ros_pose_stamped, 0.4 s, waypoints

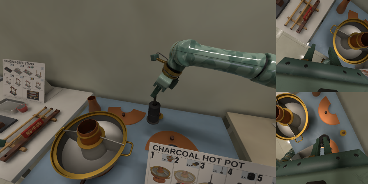R 530 -209 334, 28 29 -91, 72 -70 0, 12. L 447 337 323, 46 -8 -88, -18 -98 0, 44. Base. Head -16 36. Camera 153 -25 643, 78 -22 -59, -28 -96 0
right_pose: {position: {x: 0.5296, y: -0.2092, z: 0.3336}, orientation: {x: -0.901, y: -0.381, z: -0.190, w: 0.081}}
right_gripper: {position: 0.0116}
left_pose: {position: {x: 0.4469, y: 0.3371, z: 0.3232}, orientation: {x: 0.967, y: -0.086, z: 0.241, w: 0.022}}
left_gripper: {position: 0.0441}
base: {forward: 0.0000, left: 0.0000, turn_left: 0.000}
head: {pan: -0.280, tilt: 0.630}

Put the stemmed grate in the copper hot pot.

right_pose: {position: {x: 0.5038, y: -0.0689, z: 0.4162}, orientation: {x: -0.794, y: -0.571, z: -0.170, w: 0.121}}
right_gripper: {position: 0.0000}
left_pose: {position: {x: 0.4466, y: 0.3374, z: 0.3235}, orientation: {x: 0.966, y: -0.086, z: 0.241, w: 0.023}}
head: {pan: -0.280, tilt: 0.633}
